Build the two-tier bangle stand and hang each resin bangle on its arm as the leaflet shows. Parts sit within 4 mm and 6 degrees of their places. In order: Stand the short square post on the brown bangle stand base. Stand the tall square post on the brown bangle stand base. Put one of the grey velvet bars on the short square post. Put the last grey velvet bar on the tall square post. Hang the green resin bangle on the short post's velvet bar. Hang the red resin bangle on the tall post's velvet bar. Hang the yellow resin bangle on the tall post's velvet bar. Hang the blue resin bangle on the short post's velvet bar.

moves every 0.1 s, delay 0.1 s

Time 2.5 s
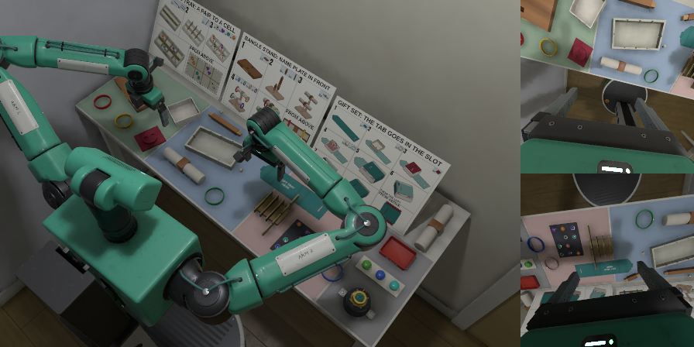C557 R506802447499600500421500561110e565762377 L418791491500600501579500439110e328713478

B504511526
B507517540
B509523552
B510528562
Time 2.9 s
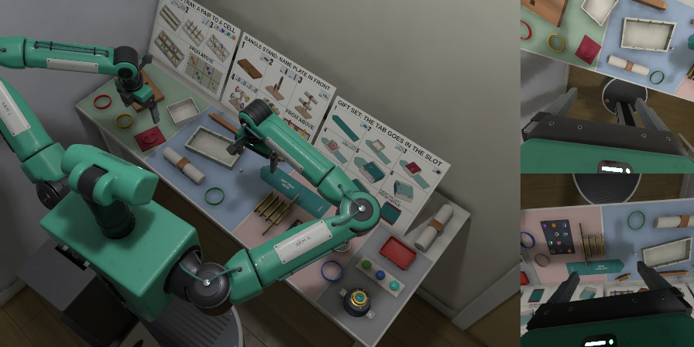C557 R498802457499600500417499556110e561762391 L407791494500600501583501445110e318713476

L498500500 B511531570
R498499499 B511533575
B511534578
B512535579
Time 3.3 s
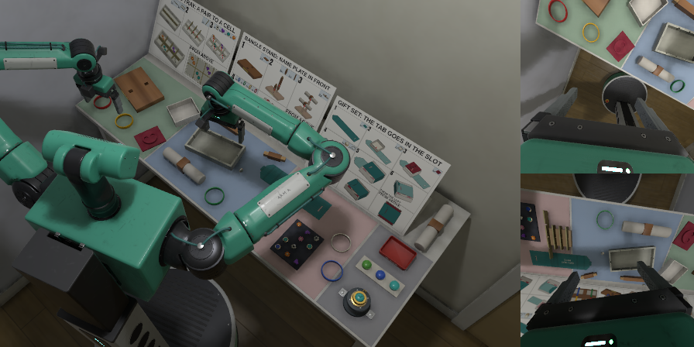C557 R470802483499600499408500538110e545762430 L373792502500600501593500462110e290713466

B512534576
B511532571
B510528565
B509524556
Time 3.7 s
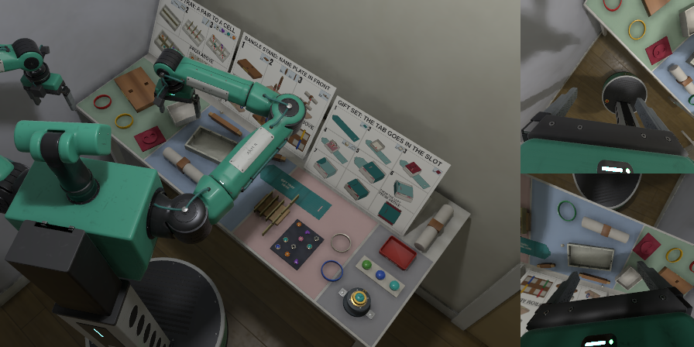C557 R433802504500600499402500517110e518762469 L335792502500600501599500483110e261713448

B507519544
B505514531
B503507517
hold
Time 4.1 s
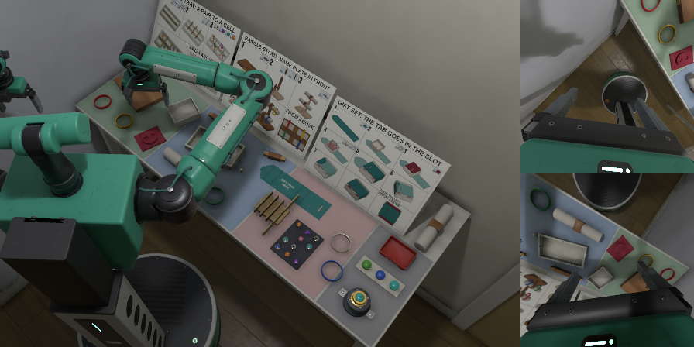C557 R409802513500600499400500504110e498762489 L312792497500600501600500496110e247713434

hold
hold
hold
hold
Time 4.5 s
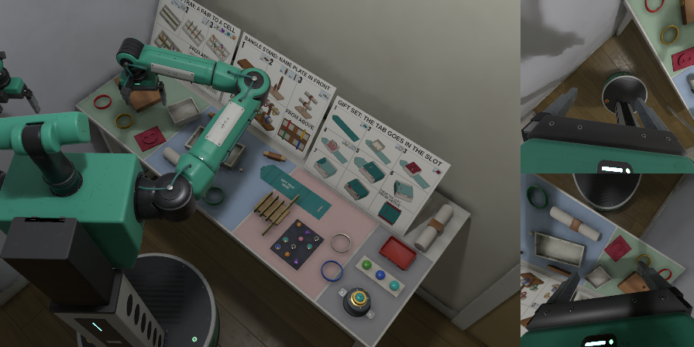C557 R408802513500600499400500503110e497762491 L311791497500600501600500497110e246713434

R506502499501503499460
R515505498501507498460
R526509496502512497460
R533513496503516496460
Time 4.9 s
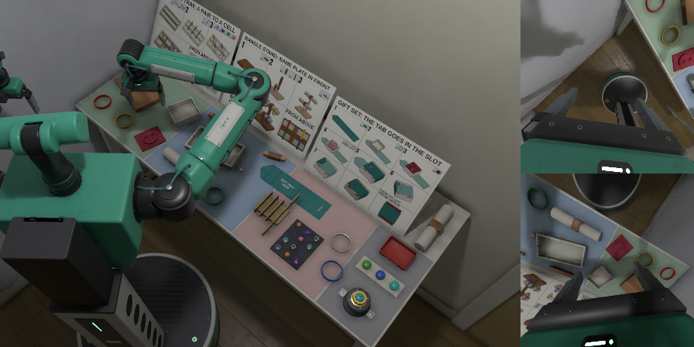C557 R410803513501600500400501508084e499763490 L310792497500600501600500497110e246713434

R537515495504518496500
R538516495504518495500
R538515495503518495500 L501499499
R537515495503519495500
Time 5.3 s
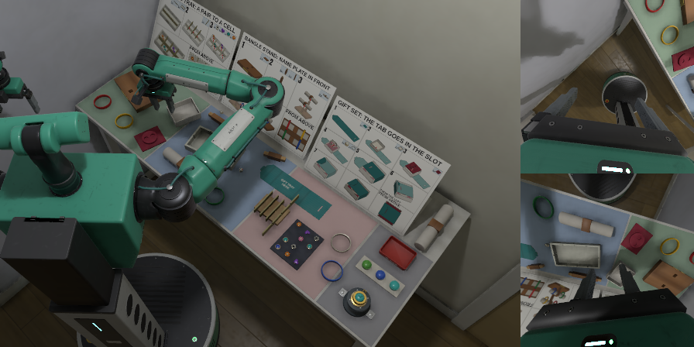C557 R425810512508600504405506532044e509765483 L311791497500600501600500497110e246713434

R538515495504519495500
R538515495504519494500e521502480
R538515495503519494500
R537515495503519495500
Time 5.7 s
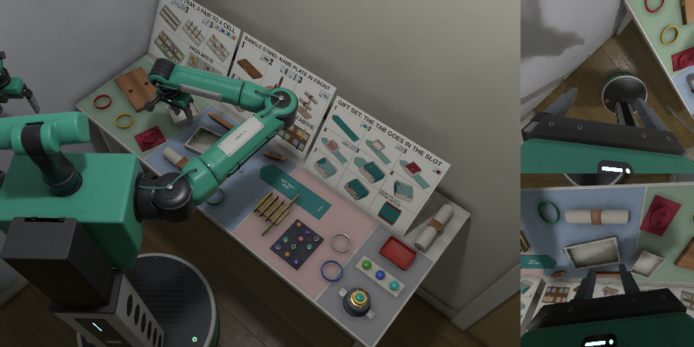C557 R441816510517598505418511556044e518767474 L311791497500600501600500497110e246713434

R537515494504519495500
R538516494504518495500
R538515494503518495500
R537515495503519495500
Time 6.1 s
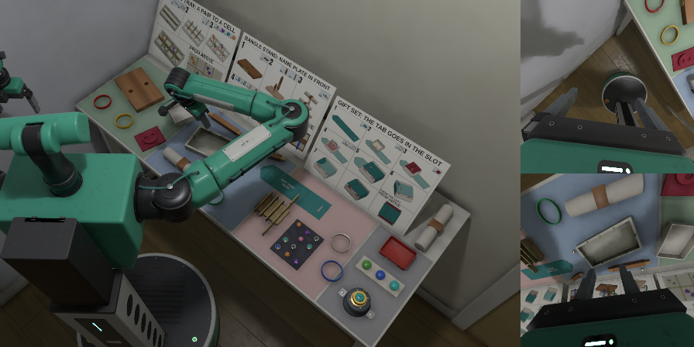C557 R456823508525597504437513577044e526770465 L311791497500600501600500497110e246713434

R536515495504519494500
R536515494504519494500
R537515494504518495500
R537515494503518495500e512504479
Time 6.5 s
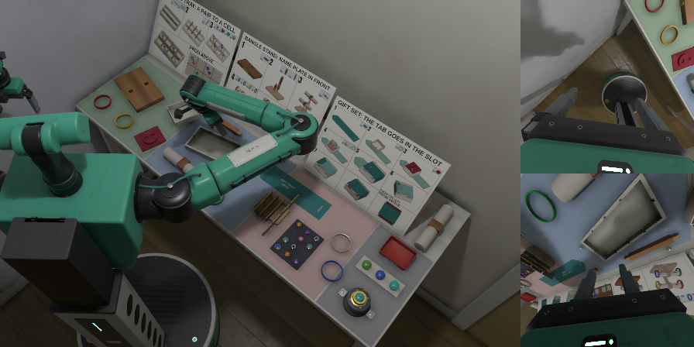C557 R472830506534594501462513591044e532773456 L311791497500600501600500497110e246713434

R537515494503519495500e510502481
R537515494504519495500
R536515494504519495500
R536515493504519494500
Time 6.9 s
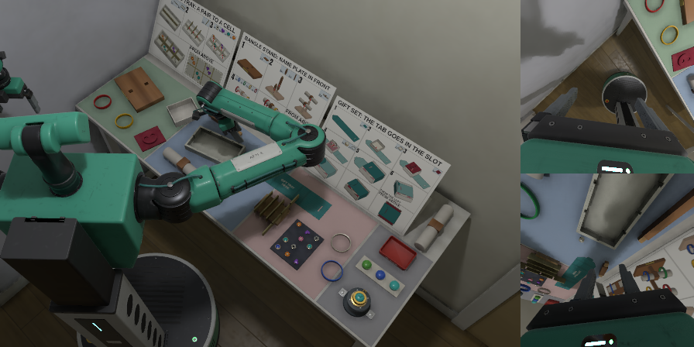C557 R488837503540592495489510599044e537775447 L311791497500600501600500497110e246713434

R536515494503518494500
R536515494503518495500
R534514494504518495500
R532513494504517495500
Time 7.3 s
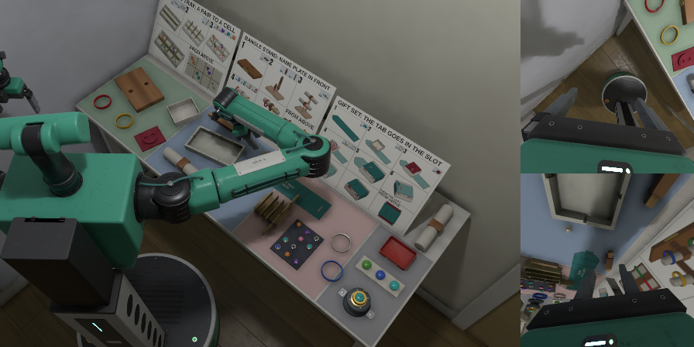C557 R503843501544589488516506599044e540777440 L311791497500600501600500497110e246713434

R524510496502512496500
R515506497501508498500
R506502498
hold
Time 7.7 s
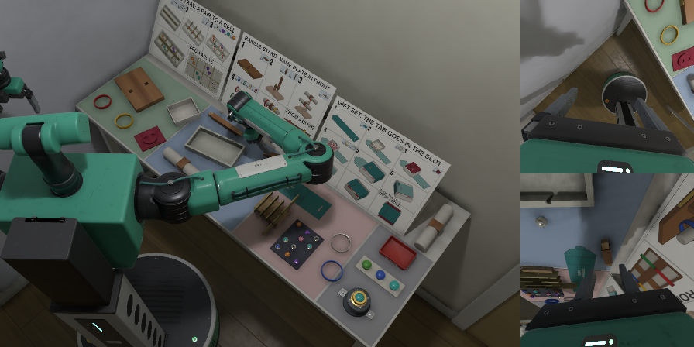C557 R514848499546587482535501594044e541778436 L311791497500600501600500497110e246713434

hold
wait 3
R499498499
hold
hold
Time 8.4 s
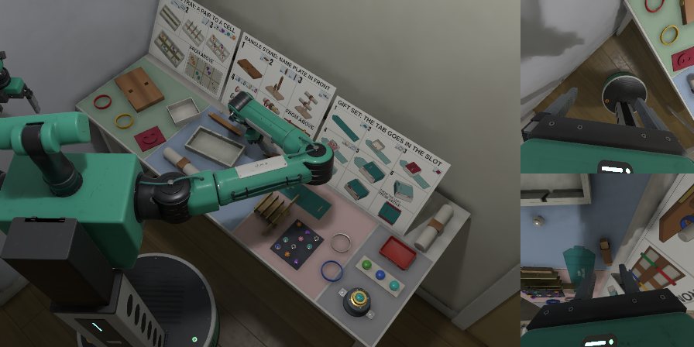C557 R514848499546587482535501594044e542778435 L311791497500600501600500497110e246713434

hold
R500504499
R500511500
R500519500501501499500
R500523500
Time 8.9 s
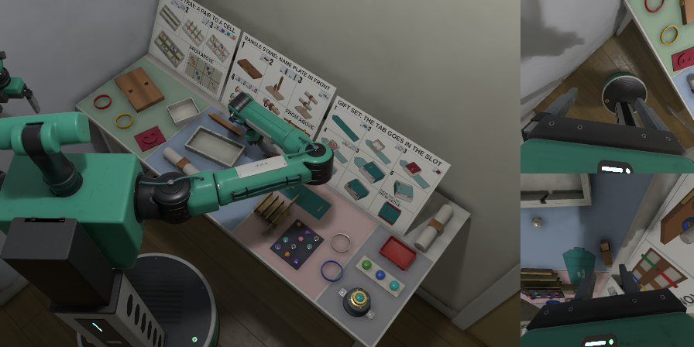C557 R514850499546587482535501594044e541779436 L311791497500600501600500497110e246713434

R500523499
R500518500e498503506
R500512499e498499506
R499506499e499500503
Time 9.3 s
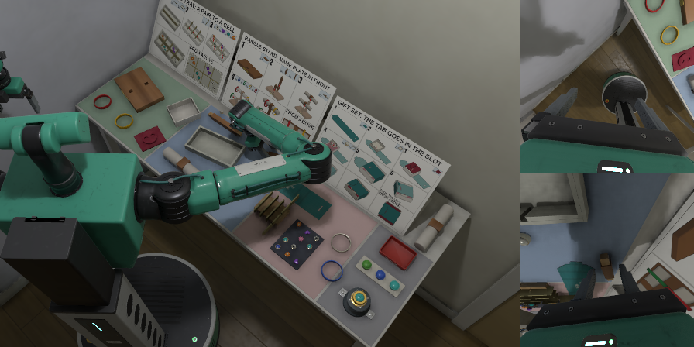C557 R514860499547586482536500593044e540781438 L311791497500600501600500497110e246713434

R499502499
hold
hold
hold
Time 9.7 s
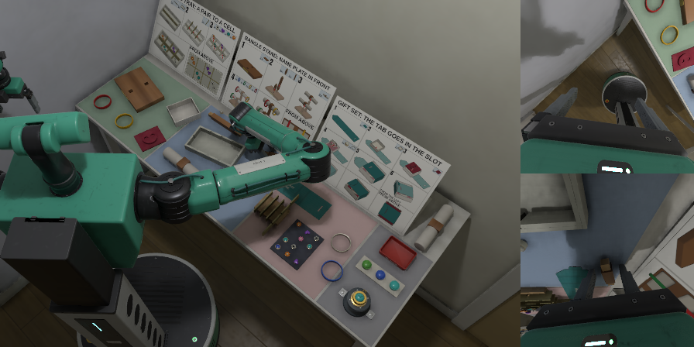C557 R514862499547586482536500593044e540781439 L311791497500600501600500497110e246713434

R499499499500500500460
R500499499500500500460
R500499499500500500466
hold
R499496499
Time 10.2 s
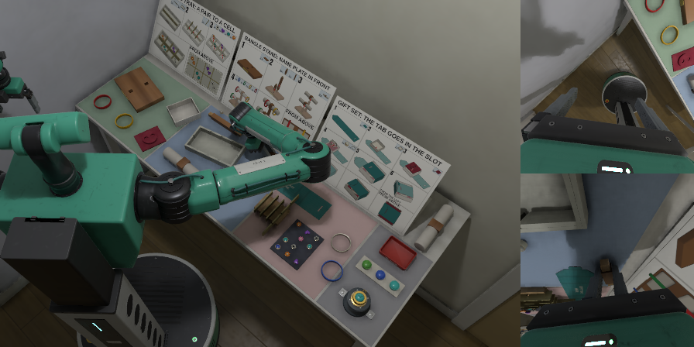C557 R514862499547586482536500593019e540781438 L311791497500600501600500497110e246713434

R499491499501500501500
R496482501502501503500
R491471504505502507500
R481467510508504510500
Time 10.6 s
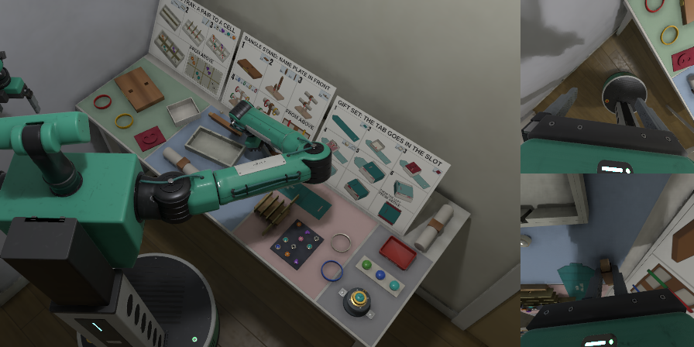C557 R514858499545588483536499593019e541780437 L311791497500600501600500497110e246713434

R470472516509505512500
R459480522509505512500
R451487527510505513500
R447491529510504513500e490498527
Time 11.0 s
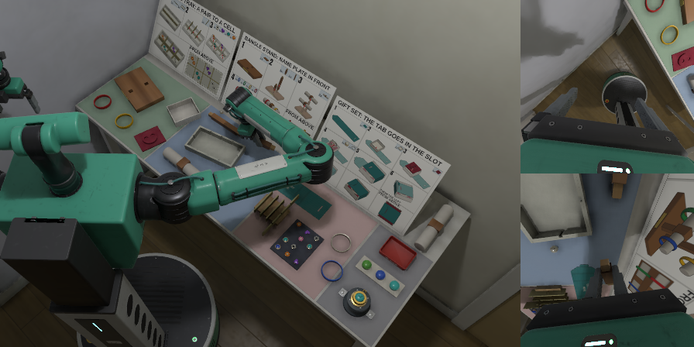C557 R502847506530595492543494590019e541778437 L311791496500600501600500497110e246713434

R446493529510504513500
R445493529510505513500
R445493528510505514500
R445494528510505514500
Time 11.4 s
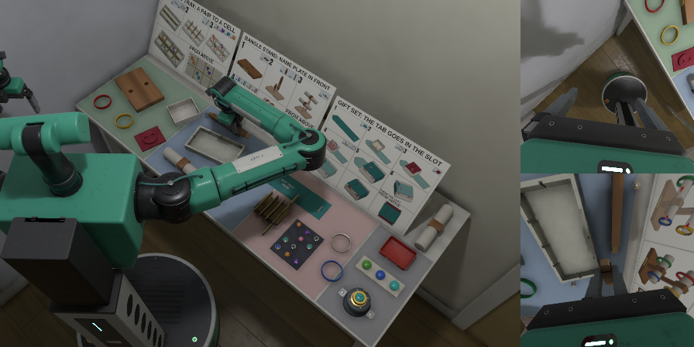C557 R480844519512599505550490586019e536778448 L311791497500600501600500497110e246713434

R445494528510505514500
R445494527510504513500
R445494527511504513500e482507526
R444494528511505513500e482505526
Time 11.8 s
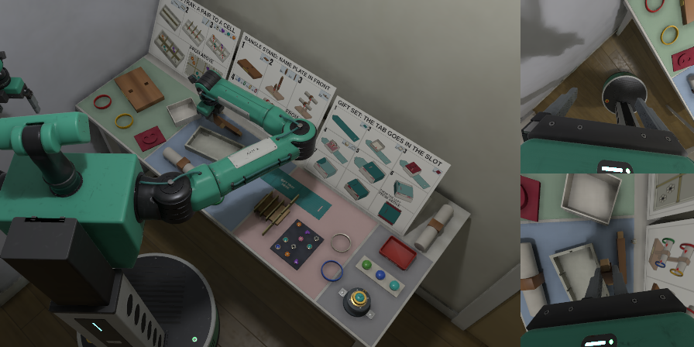C557 R458842531494598518558489581019e530781459 L311791497500600501600500497110e246713434

R445494528510505514500
R445495528510505514500
R446495528511505513500
R445496528511505513500
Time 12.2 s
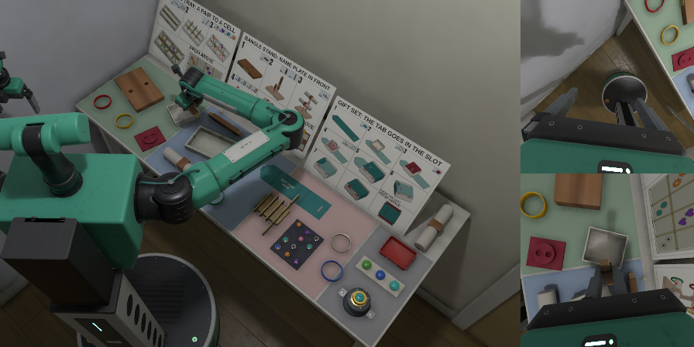C557 R435840543478592533566489575019e522784470 L311791497500600501600500497110e246714433

R446497528511505513500
R446498528511505514500e470517523
R446498528511504514500
R446499528511504513500
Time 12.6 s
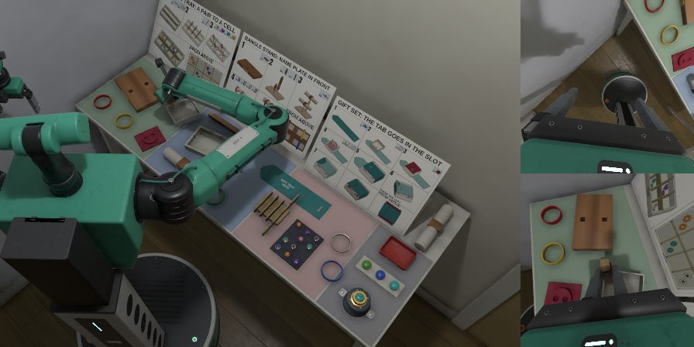C557 R412839556465581548573491568019e510791481 L311791497500600501600500497110e246714434

R447500528511505513500
R447499528511505513500
R448499528510505513500e458530514
R454501525509505512500e461528510
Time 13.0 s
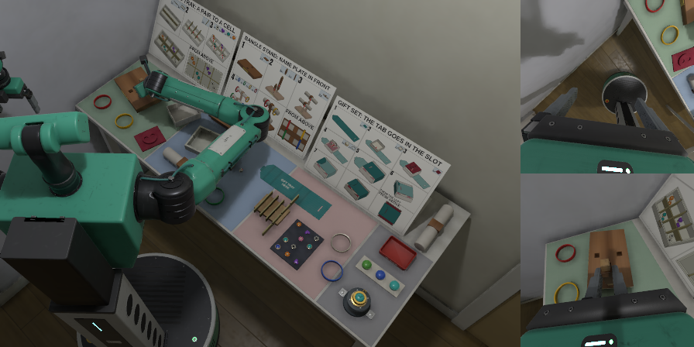C557 R390839568455566561578495562019e495801489 L311791497500600501600500497110e246713434

R463507520508504510500e465527506
R476510513506503507500
R488511507504501504500
R497508502
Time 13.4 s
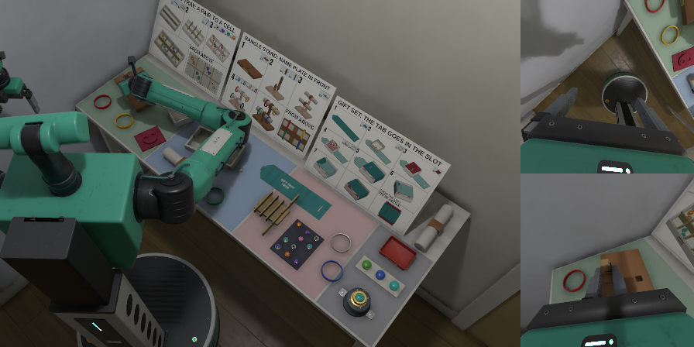C557 R373841577451552570582500558019e481811492 L311792497500600501600500497110e246713434

hold
hold
hold
hold
hold
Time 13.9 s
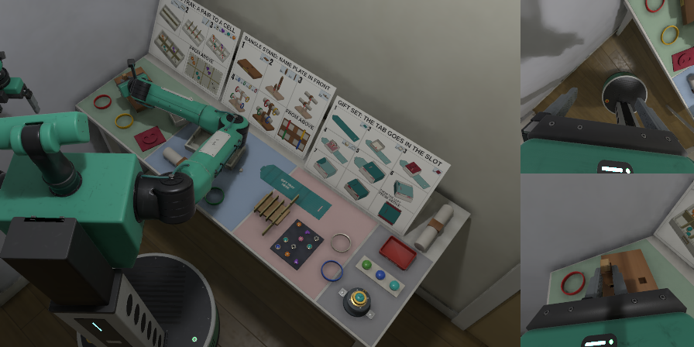C557 R372843577450551570582500557019e480814491 L311791497500600501600500497110e246713434

R502499499
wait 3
R501500499
R502501499501501500500
R503503499
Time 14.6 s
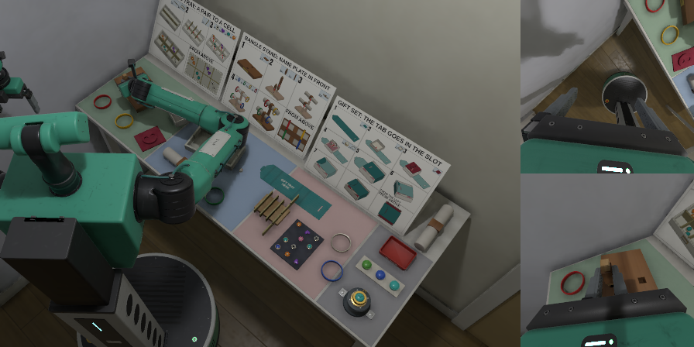C557 R373844578450551570582500557019e480814491 L311791497500600501600500497110e246713434

R503505500500501499500
R503507500
R501509499
R501510499
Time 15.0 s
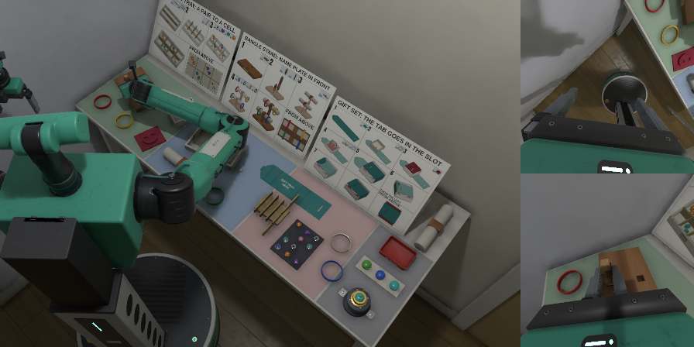C557 R374846578452551571583499556019e480815490 L311791497500600501600500497110e246713434

R502511499500500500500
R502507499
R501504499
R501502499
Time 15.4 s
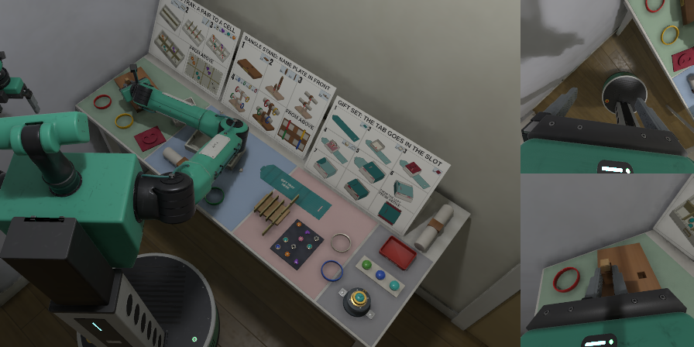C557 R374850578451550571582499557019e479818489 L311791497500600501600500497110e246713434

hold
hold
R501501499500500500525
hold
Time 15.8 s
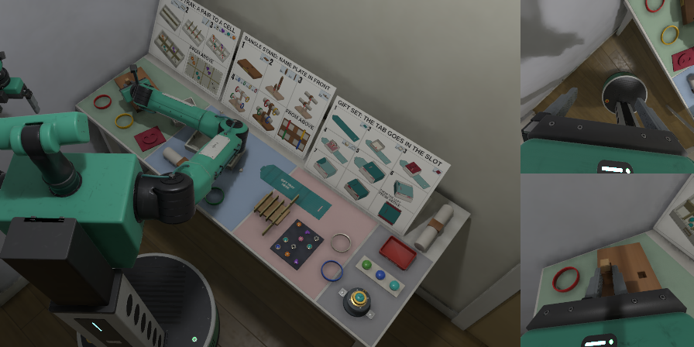C557 R374850578451550571582499557019e479818489 L311791497500600501600500497110e246713434

hold
R501498499
R503496496
R506492492
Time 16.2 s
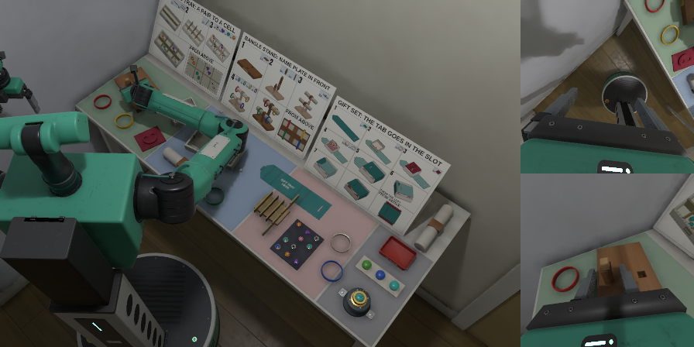C557 R374851578451550571582499557044e479819489 L311791497500600501600500497110e246713434

R513489485499500499500e516491498
R520487479497500497500
R529489477494499495500
R534495479491498492500
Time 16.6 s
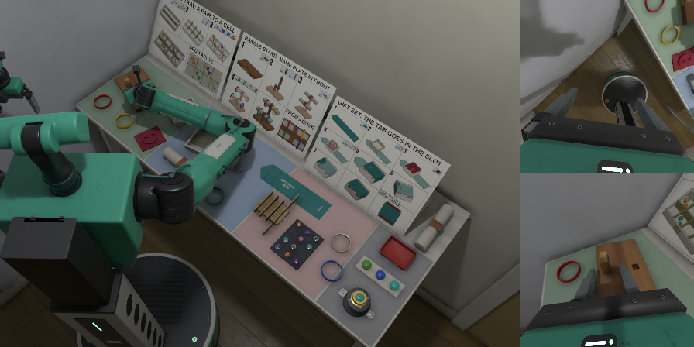C557 R380846571453554570582499557044e486816488 L311791497500600501600500497110e246713434

R539500482488497489500
R540503483486497487500e523466500
R542503484486497486500e521467499
R541503483486497486500e518473497
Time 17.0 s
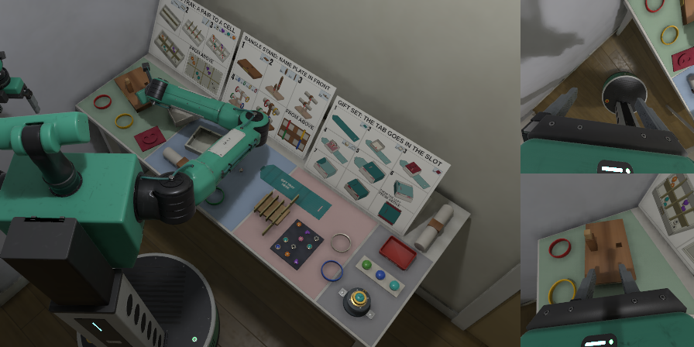C557 R395847564460571558580496560044e497804486 L311791497500600501600500497110e246713434

R542503483485497486500e515475497
R542502483485497487500
R543502484485498487500
R543502484486498486500
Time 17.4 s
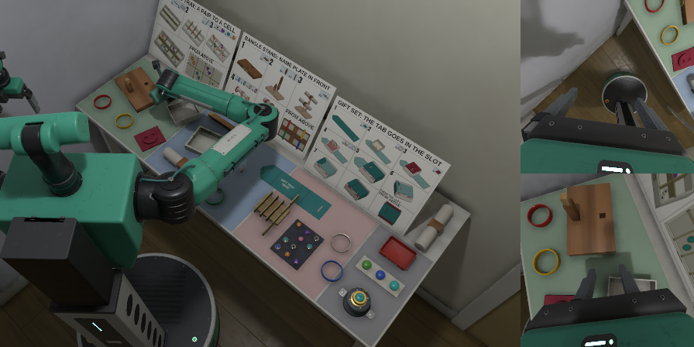C557 R412848557473587540577494564044e504794485 L311791497500600501600500497110e246713434

R542501484486497486500
R542501483485497486500
R542501483485497486500
R543501483486498486500
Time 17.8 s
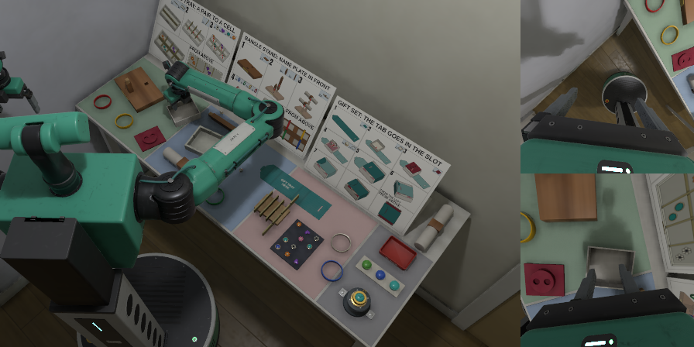C557 R429849550489597520573494568044e509788483 L311791497500600501600500497110e246713434

R543500484486498487500
R543499483485497487500
R543499483485497486500
R543499483486498486500
